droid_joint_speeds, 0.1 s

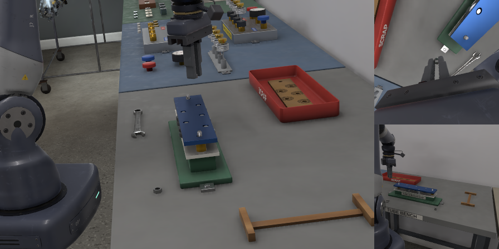R joints -38 19 88 1 72 -121, 377 253 109, 0 1 -100, -36 -93 -1, 12. Torso joints 399. Base. Camera 620 -1034 454, -19 92 -34, 98 17 -9

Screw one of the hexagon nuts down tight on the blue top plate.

[0.39, -0.31, 0.38, -0.03, -0.09, -1.89, 1.00, 0.000, 0.000, 0.000, 0.00]
